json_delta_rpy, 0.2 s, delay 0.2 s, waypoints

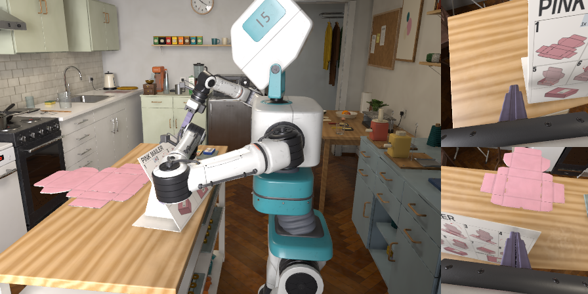R 464 -314 272, 44 -2 -90, -6 -100 -1, 0. L 436 87 140, 43 -5 -90, -11 -99 0, 0. Base. Camera 107 1149 640, 12 -95 -28, -99 -13 0

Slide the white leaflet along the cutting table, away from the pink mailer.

{"right": {"position": {"x": -32.1, "y": -36.8, "z": -17.7}, "rotation": {"roll": -0.1, "pitch": 0.3, "yaw": -0.1}, "grip": 0.04}, "left": {"position": {"x": -7.3, "y": -9.8, "z": -1.2}, "rotation": {"roll": -0.2, "pitch": 0.0, "yaw": 0.1}}, "base": {"forward": -0.3, "left": -0.1, "turn_left": 0.0}}
